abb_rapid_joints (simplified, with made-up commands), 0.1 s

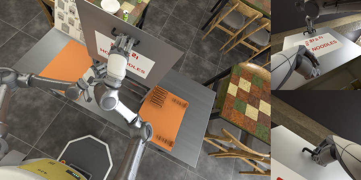R joints 60 13 -36 112 -44 -62 56, 653 16 670, 99 12 -4, 4 2 100, 0, tips 19 49 132, 25 56 135, 7 49 133, -11 53 131. L joints 47 54 -67 114 -67 -53 124, 644 78 390, 89 -42 -21, -19 9 -98, 12, tips 16 -36 134, 25 -65 136, 7 -65 135, -11 -43 72. Torso joints 809. Base. Camera 332 -109 1077, 37 1 -93, 44 -88 17
T_ROB_R: MoveAbsJ [60.4,13.0,-35.8,111.6,-44.0,-61.8,56.0], v10, fine, tool0;
T_ROB_R: g_MoveTo 0.0;
T_ROB_R: Set_thumb [18.5,49.4,132.1];
T_ROB_R: Set_index [24.9,56.3,134.6];
T_ROB_R: Set_middle [7.3,48.6,132.9];
T_ROB_R: Set_ring [-11.2,53.0,131.1];
T_ROB_L: MoveAbsJ [46.8,54.2,-67.2,113.7,-66.8,-53.1,123.5], v10, fine, tool0;
T_ROB_L: g_MoveTo 12.3;
T_ROB_L: Set_thumb [16.2,-36.5,134.5];
T_ROB_L: Set_index [25.3,-64.7,135.8];
T_ROB_L: Set_middle [6.8,-65.2,135.2];
T_ROB_L: Set_ring [-10.9,-43.3,71.6];
Set_torso [808.9];
Set_base [0.0,0.0,0.0];

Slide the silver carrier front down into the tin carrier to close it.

T_ROB_R: MoveAbsJ [60.7,13.1,-35.6,110.7,-44.2,-61.4,56.1], v40, fine, tool0;
T_ROB_R: g_MoveTo 0.2;
T_ROB_R: Set_thumb [24.5,85.9,109.2];
T_ROB_R: Set_index [19.3,30.8,120.5];
T_ROB_R: Set_middle [6.0,43.3,129.7];
T_ROB_R: Set_ring [-11.1,53.9,132.1];
T_ROB_L: MoveAbsJ [47.2,53.7,-67.0,112.6,-66.9,-52.6,124.1], v50, fine, tool0;
T_ROB_L: g_MoveTo 12.2;
T_ROB_L: Set_thumb [16.4,-36.0,134.2];
T_ROB_L: Set_index [25.4,-65.3,135.3];
T_ROB_L: Set_middle [6.8,-66.3,136.0];
T_ROB_L: Set_ring [-10.9,-43.3,71.1];
Set_base [-0.1,0.0,0.0];
